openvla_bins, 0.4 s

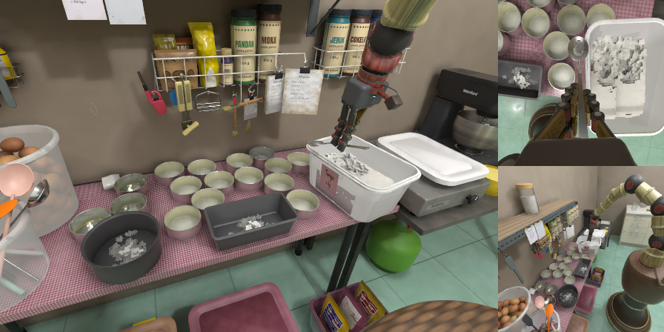R 259 -69 721, -12 73 67, 87 -25 43, 9. Camera 1302, 2 -84 -54

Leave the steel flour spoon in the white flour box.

176 146 167 149 127 141 0
